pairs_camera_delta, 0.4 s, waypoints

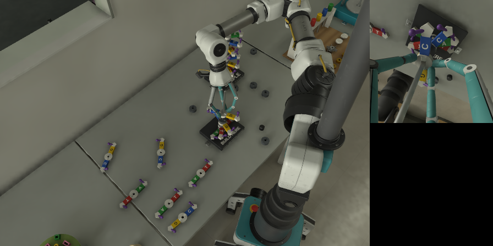R 166 -53 1255, 22 72 66, 75 -56 35, 21, tips 0 -37 200, 7 3 201, -5 3 199. Base. Camera 1936, -6 -54 -84

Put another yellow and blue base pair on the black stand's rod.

position x=+2 y=+17 z=+27 rotation rx=+0.1 ry=-0.2 rz=+0.1 grip=-15 thumb thumb_x=+0 thumb_y=+10 thumb_z=-2 index index_x=-2 index_y=-8 index_z=-2 middle middle_x=+2 middle_y=-6 middle_z=-1 | base forward=+0 left=+0 turn_left=+0.0
